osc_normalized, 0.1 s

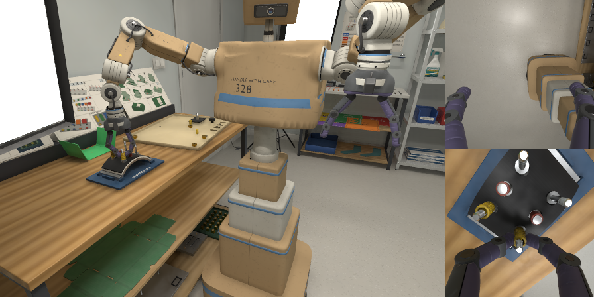R 377 -452 101, 0 1 -100, -63 78 1, 10, tips 0 -13 145, 0 13 146. L 389 332 285, 0 0 -100, 0 -100 0, 126, tips 0 75 146, 0 -74 147. Base. Camera 1020 297 485, -83 -41 -38, -44 90 -2

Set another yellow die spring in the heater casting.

[-0.003, 0.002, -0.002, 0.000, 0.000, 0.000, 1.00, 0.000, 0.000, 0.000, 0.000, 0.000, 0.000, 0.000, 0.000, 0.000, 0.000, 0.000, 0.000, -1.00, 0.000, 0.000, 0.000, 0.000, 0.000, 0.000, 0.000, 0.000, 0.000]
